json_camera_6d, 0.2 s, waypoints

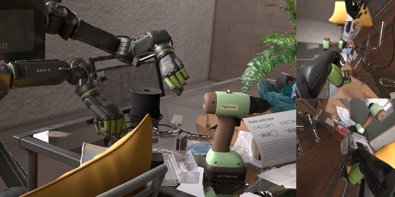R -109 122 1432, -1 97 22, 87 12 -47, 4, tips 18 33 106, 18 61 108, 6 43 74, -10 40 66, -21 39 59. L 109 -11 1588, 53 84 6, 16 -17 97, 13, tips 17 -27 106, 17 -67 107, 7 -43 74, -10 -40 66, -21 -40 59. Camera 481, 7 -97 -24
{"right": {"position": [-0.109, 0.122, 1.432], "rotation": [0.489, -0.187, 0.852, 0.872, 0.121, -0.474], "gripper": 0.004, "thumb": [0.018, 0.033, 0.106], "index": [0.018, 0.061, 0.108], "middle": [0.006, 0.043, 0.074], "ring": [-0.010, 0.040, 0.066], "little": [-0.021, 0.039, 0.059]}, "left": {"position": [0.109, -0.011, 1.588], "rotation": [-0.830, 0.510, 0.224, 0.158, -0.170, 0.973], "gripper": 0.013, "thumb": [0.017, -0.027, 0.106], "index": [0.017, -0.067, 0.107], "middle": [0.007, -0.043, 0.074], "ring": [-0.010, -0.040, 0.066], "little": [-0.021, -0.040, 0.059]}}

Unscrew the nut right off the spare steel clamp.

{"right": {"position": [-0.109, 0.122, 1.431], "rotation": [0.839, -0.083, 0.538, 0.543, 0.187, -0.819], "gripper": 0.004, "thumb": [0.018, 0.033, 0.106], "index": [0.018, 0.061, 0.108], "middle": [0.006, 0.044, 0.073], "ring": [-0.010, 0.040, 0.065], "little": [-0.021, 0.039, 0.059]}, "left": {"position": [0.109, -0.011, 1.588], "rotation": [-0.830, 0.510, 0.224, 0.158, -0.170, 0.973], "gripper": 0.014, "thumb": [0.017, -0.027, 0.106], "index": [0.017, -0.068, 0.108], "middle": [0.007, -0.044, 0.073], "ring": [-0.010, -0.041, 0.065], "little": [-0.022, -0.040, 0.058]}}
